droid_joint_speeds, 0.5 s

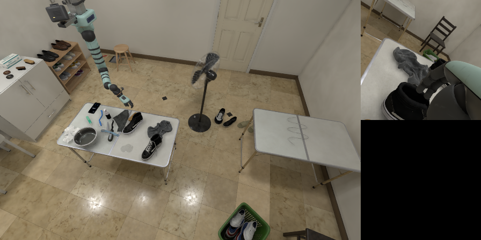R joints -36 -3 99 -38 -52 5, 264 363 214, 4 10 -99, 33 94 10, 61, tips 15 9 124, 24 85 126, 5 84 125, -11 40 66, -27 38 59. Torso joints 448. Base. Camera 1322 1137 1563, -59 -12 -80, -22 98 1

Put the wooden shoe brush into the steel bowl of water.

[0.00, 0.00, 0.00, 0.00, 0.00, 0.00, 0.37, 0.000, 0.000, 0.000, 0.000, 0.000, 0.000, 0.000, 0.000, 0.000, 0.000, 0.000, 0.000, 0.000, 0.000, 0.000, -0.093, 0.000, 0.000, 0.000]
